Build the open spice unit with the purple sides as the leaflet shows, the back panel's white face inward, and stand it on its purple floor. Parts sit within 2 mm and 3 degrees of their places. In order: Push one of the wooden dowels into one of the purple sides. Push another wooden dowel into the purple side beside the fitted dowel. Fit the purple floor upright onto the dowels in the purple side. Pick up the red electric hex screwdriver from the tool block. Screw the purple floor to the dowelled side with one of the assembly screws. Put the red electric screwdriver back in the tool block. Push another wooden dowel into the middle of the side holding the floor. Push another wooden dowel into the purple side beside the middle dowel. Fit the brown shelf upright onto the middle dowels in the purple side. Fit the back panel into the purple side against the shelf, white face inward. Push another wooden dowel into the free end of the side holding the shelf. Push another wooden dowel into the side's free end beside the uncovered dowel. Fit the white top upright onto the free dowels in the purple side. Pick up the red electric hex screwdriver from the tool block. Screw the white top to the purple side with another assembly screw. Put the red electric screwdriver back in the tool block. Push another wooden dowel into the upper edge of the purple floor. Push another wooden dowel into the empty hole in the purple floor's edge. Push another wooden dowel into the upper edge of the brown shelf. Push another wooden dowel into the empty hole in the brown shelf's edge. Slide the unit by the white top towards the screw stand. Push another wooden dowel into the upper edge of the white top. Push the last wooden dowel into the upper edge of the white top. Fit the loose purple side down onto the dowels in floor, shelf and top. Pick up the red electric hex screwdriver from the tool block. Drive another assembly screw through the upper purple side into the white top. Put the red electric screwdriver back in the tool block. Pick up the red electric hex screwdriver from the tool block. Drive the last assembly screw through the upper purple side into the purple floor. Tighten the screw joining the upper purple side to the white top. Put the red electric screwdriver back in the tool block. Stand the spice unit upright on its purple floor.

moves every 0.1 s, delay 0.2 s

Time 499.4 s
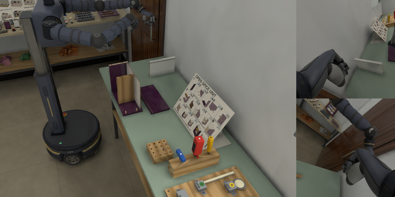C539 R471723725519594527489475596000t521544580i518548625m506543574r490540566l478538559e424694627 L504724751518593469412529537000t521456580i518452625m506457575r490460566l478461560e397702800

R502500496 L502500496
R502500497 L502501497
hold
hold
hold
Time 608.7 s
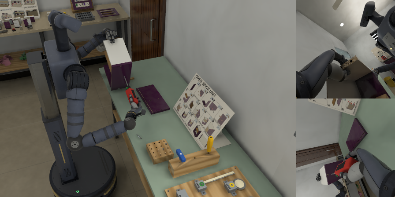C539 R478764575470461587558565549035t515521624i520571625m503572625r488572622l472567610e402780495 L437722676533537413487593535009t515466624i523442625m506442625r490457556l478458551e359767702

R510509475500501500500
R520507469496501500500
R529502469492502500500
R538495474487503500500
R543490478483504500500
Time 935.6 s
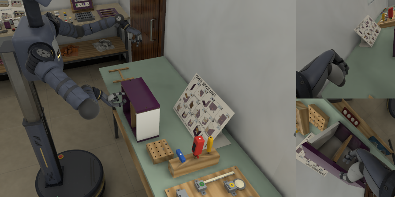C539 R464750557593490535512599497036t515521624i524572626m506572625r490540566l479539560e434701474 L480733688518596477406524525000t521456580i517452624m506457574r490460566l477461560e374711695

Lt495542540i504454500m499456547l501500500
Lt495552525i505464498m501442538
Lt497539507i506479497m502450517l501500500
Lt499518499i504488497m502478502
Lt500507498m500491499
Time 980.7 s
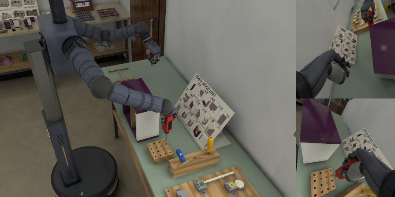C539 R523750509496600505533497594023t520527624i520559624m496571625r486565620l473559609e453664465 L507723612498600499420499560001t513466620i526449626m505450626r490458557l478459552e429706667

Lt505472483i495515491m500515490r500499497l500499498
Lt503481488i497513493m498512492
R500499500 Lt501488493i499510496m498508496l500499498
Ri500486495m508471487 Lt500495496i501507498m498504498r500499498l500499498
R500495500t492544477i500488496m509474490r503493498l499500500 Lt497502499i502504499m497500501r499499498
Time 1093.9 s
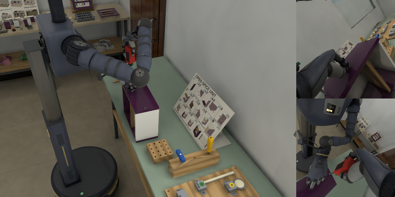C539 R472696593498600497424500565035t513520624i517571625m503571625r487569622l472566610e491683511 L477744569548586485418551528000t514452621i524452625m506446627r490459563l479460557e404736656

R503507499
hold
R503507499
Rt512553474i503471489
R503507500
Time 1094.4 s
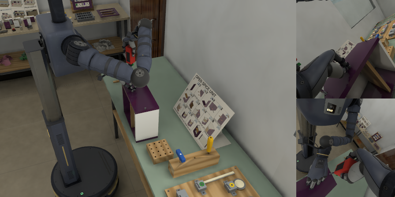C539 R472697593498600497424501565035t510520624i517570625m504571625r487570622l472566610e491684511 L477744569548586485418551528000t514452621i524452625m506446627r490459563l479460557e404736656

R503507500
Rt514554474i497474490
R503507499
R503507499t516554473
R503507499
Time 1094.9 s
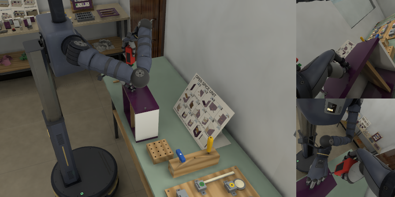C539 R472697593498600497424501565035t508520624i522568625m505572625r488571622l472566610e491684511 L477744569548586485418551528000t514452621i524452625m506446627r490459563l479460557e404736656

R503507500t517554473i499473490
R503507500
R503508499t518554473r500491497
hold
R503508499
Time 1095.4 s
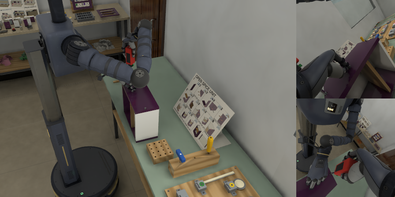C539 R472698593498600497424501565035t509520624i524568625m505572625r488571622l472566610e491684511 L477744569548586485418551528000t514452621i524452625m506446627r490459563l479460557e404736656

Rt518554472r501493498
R503508500
hold
R503508500t519554472i496472489m498480493
R503509500
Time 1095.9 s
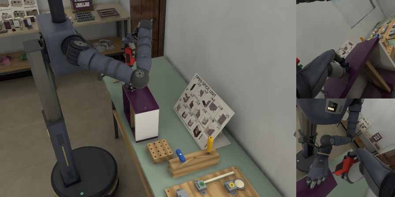C539 R472699593498600497424501564035t510521624i524569625m506572625r487569621l472566610e491684511 L477744569548586485418551528000t514452621i524452625m506446627r490459563l479460557e404736656

R503509499499503501500
R503509499
R504509499
R504510500
R503510500t520554471i494471488r501495499
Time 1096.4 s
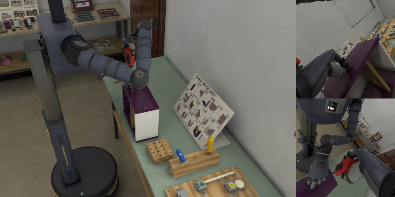C539 R472699593498600497424501565035t510521624i526568625m506573625r487568621l472566610e491685511 L477744569548586485418551528000t514452621i524452625m506446627r490459563l479460557e404736656

R503510499
R503511499t511553473i495473489m499482494r501494499
hold
hold
hold
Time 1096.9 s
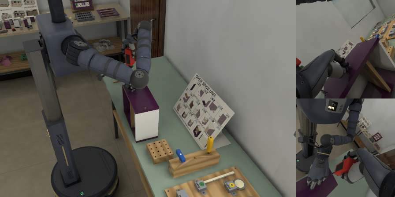C539 R472700593498600497424501565034t505522623i525568625m506574625r487569622l472566610e491685511 L477744569548586485418551528000t514452621i524452625m506446627r490459563l479460557e404736656

R505509499498503501500t528550477i495479492m497478494r501489497
R505508499t530550476
hold
Rt532550475i497478491m496478493
hold
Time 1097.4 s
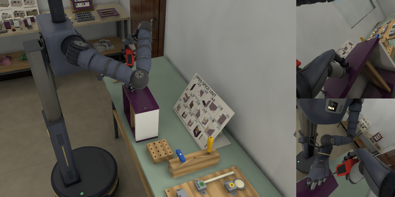C539 R472701593497600496424500565030t494524621i523565624m508575625r486571622l472566610e491686511 L477744569548586485418551528000t514452621i524452625m506446627r490459563l479460557e404736656

Rt534551475
hold
hold
Rt532552473r502490497
hold
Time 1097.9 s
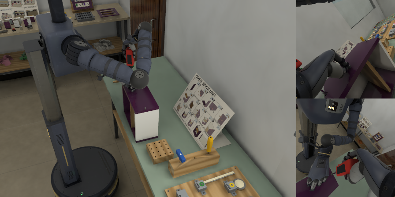C539 R472701593497600496423500564031t496523621i524565625m507575625r486570622l472566610e491686511 L477744569548586485418551528000t514452621i524452625m506446627r490459563l479460557e404736656

hold
hold
hold
hold
hold
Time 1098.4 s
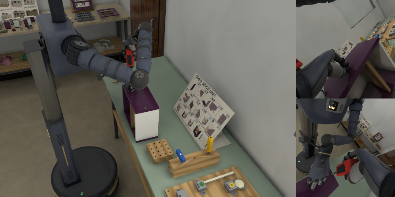C539 R472702593497600495423500564031t497523622i524565625m507575625r486570622l472566610e491686511 L477744569548586485418550528000t514452621i524452625m506446627r490459563l479460557e404736656

hold
hold
hold
hold
hold
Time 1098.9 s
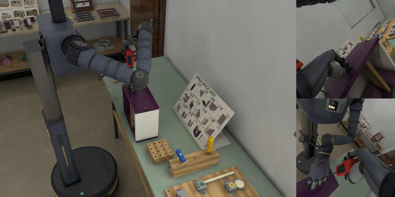C539 R472702593496600495423500564031t497523622i524565625m507575625r486570622l472566610e490686511 L477744569548586485418550528000t514452621i524452625m506446627r490459563l479460557e404736656

hold
hold
hold
hold
hold
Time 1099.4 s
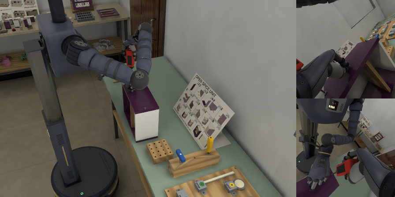C539 R472702593496600495423500564031t497523622i524565625m507575625r486570622l472566610e490686511 L477744569548586485418550528000t514452621i524452625m506446627r490459563l479460557e404736656

Rm497477492r501491497
hold
hold
hold
hold
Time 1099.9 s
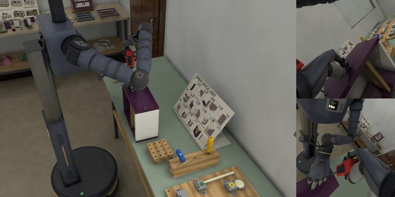C539 R472703593496600495423500564032t497523622i524565625m507575625r486570622l472566610e490686511 L477744569548586485418550528000t514452621i524452625m506446627r490459563l479460557e404736656

hold
hold
hold
hold
hold
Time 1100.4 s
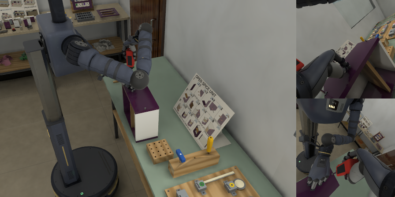C539 R472703593496600495423500564032t497523622i524565625m507575625r486570622l472566610e490686511 L477744569548586485418550528000t514452621i524452625m506446627r490459563l479460557e404736656

hold
hold
hold
hold
R503499499
